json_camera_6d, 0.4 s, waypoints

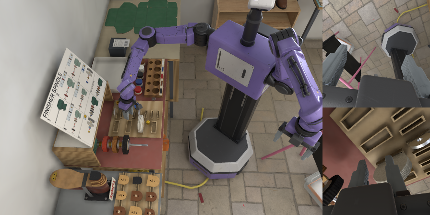R -181 39 1472, -3 65 76, 49 -65 58, 31. L 451 135 929, 4 57 82, -73 -55 41, 94. Camera 1347, -4 -57 -82
{"right": {"position": [-0.181, 0.039, 1.472], "rotation": [-0.871, -0.391, 0.297, 0.490, -0.649, 0.582], "gripper": 0.031}, "left": {"position": [0.451, 0.135, 0.929], "rotation": [-0.685, 0.611, -0.397, -0.727, -0.547, 0.415], "gripper": 0.094}}

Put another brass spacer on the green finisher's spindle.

{"right": {"position": [-0.226, -0.043, 1.616], "rotation": [-0.667, -0.596, 0.447, 0.744, -0.565, 0.358], "gripper": 0.031}, "left": {"position": [0.451, 0.135, 0.929], "rotation": [-0.685, 0.611, -0.398, -0.728, -0.546, 0.415], "gripper": 0.094}}
